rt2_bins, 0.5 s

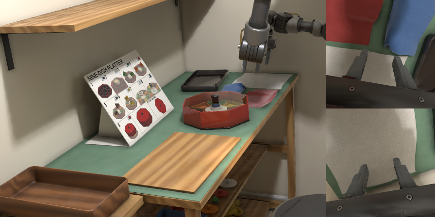R 428 -182 96, 20 6 -98, 94 29 21, 47. L 376 -15 97, 20 5 -98, 94 29 21, 47. Base. Camera -911 1856 695, 67 -67 -31, -73 -68 -10

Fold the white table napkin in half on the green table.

0 128 127 128 128 128 128 146 128 128 128 128 128 128 146 162 127 114
